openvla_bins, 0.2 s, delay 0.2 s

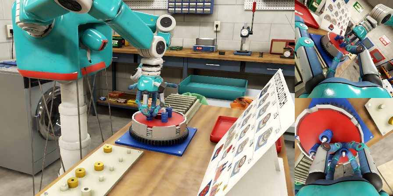R 8 47 918, -2 96 27, -93 -12 36, 17, tips 0 -15 123, 15 0 122, 0 16 122, -15 0 123. L 24 -41 1096, 27 26 -93, 3 -96 -26, 12, tips 0 13 123, 96 0 109, 0 -13 123, -93 0 111. Base. Camera 1242, 2 -96 -28

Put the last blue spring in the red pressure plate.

128 126 128 128 128 128 55 128 125 128 131 128 128 128 131 128 125 128 128 128 128 128 128 128 128 25 128 128 128 128 128 128 128 128 128 128 128 128 128 128 128
